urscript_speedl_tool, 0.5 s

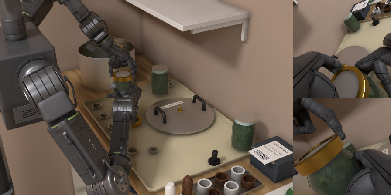R -115 689 1297, -55 26 79, 82 -1 57, 81, tips 13 -17 100, 18 96 101, 3 95 102, -11 97 98, -23 91 83. L -109 619 1297, 0 100 0, -100 0 8, 68, tips 13 -1 104, 20 -81 106, 5 -81 105, -8 -36 47, -18 -35 43. Base. Camera 832, -2 49 87, 100 3 0

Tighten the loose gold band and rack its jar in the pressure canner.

speedl(in_tool([0.001, 0.008, 0.008, -0.61, -0.01, 0.17]), a=5) # right
rq_move(0) # right
set_thumb([0.000, 0.000, 0.000]) # right
set_index([0.000, 0.000, 0.000]) # right
set_middle([0.000, 0.000, 0.000]) # right
set_ring([0.000, 0.000, 0.000]) # right
set_little([0.000, 0.000, 0.000]) # right
speedl(in_tool([0.002, -0.001, -0.001, 0.00, -0.02, -0.70]), a=5) # left
rq_move(88) # left
set_thumb([0.000, 0.000, 0.000]) # left
set_index([0.000, 0.000, 0.000]) # left
set_middle([0.000, 0.000, 0.000]) # left
set_ring([0.000, 0.000, 0.000]) # left
set_little([0.000, 0.000, 0.000]) # left
set_base([0.000, 0.000, 0.000])
